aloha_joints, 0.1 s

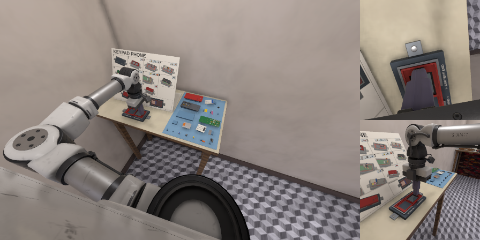R joints -88 98 93 94 82 87 89, 645 358 32, -1 1 -100, -100 8 1, 0. Torso joints 566. Camera 245 21 530, 62 17 -77, 27 -96 0
[-1.543, 1.714, 1.623, 1.645, 1.437, 1.515, 1.557, 0.00, 0.566]

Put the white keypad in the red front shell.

[-1.543, 1.746, 1.591, 1.700, 1.405, 1.535, 1.504, 0.00, 0.566]
